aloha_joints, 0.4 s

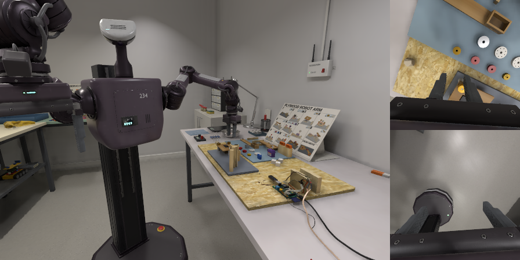R joints -12 139 27 106 -80 47 128, 425 -323 298, 0 0 -100, 0 -100 0, 110. L joints 54 134 -73 113 -71 18 -21, 161 588 106, 0 0 -100, 99 -13 0, 34. Torso joints 592. Base. Camera 847 -339 410, -72 66 -23, 68 73 -3
[0.951, 2.337, -1.278, 1.975, -1.239, 0.312, -0.373, 0.30, -0.216, 2.430, 0.465, 1.851, -1.400, 0.829, 2.233, 1.00, 0.592, 0.000, 0.000, 0.000]

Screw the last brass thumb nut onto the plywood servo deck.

[0.923, 2.269, -1.292, 1.845, -1.225, 0.312, 0.381, 0.30, -0.217, 2.431, 0.466, 1.851, -1.401, 0.830, 2.233, 1.00, 0.591, 0.000, 0.000, 0.000]
